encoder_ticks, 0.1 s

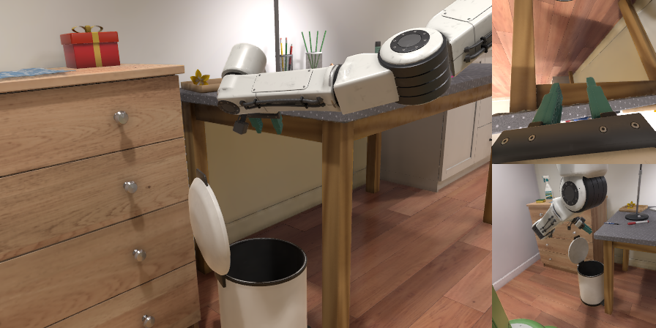R joints -111 59 78 64 -103 -76 84, 623 485 708, 65 -31 -70, 45 89 2, 40. Torso joints 250. Camera -389 649 919, 95 -10 -28, -12 -99 -5
789,2716,2941,2772,879,1187,3004,40,250

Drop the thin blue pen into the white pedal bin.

844,2780,2925,2758,833,1107,3028,40,249
